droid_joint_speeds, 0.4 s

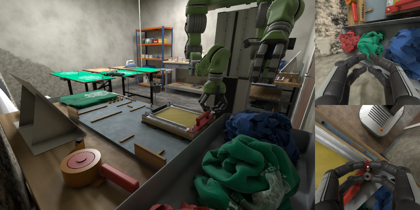R joints -42 -5 49 68 121 147 35, 395 86 82, 0 0 -100, -61 79 0, 7, tips 18 -12 130, 18 11 131, -18 14 131, -18 -16 133. L joints 15 -16 57 103 142 132 123, 533 275 281, 64 0 -77, -77 0 -64, 3, tips 18 10 147, 18 -9 147, -18 -9 147, -18 9 147. Torso joints 749. Base. Camera 1073 334 356, -71 -62 -33, -65 76 -1

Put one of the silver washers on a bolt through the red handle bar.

[-0.02, -0.14, 0.08, 0.05, 0.04, -0.05, 0.06, 0.94, 0.000, 0.000, 0.000, 0.000, 0.000, 0.000, 0.000, 0.000, 0.000, 0.000, 0.000, 0.000, 0.00, 0.02, -0.06, 0.04, 0.01, -0.01, 0.01, 0.97, 0.000, 0.000, 0.000, 0.000, 0.000, 0.000, 0.000, 0.000, 0.000, 0.000, 0.000, 0.000, 0.009, 0.000, 0.000, 0.000]
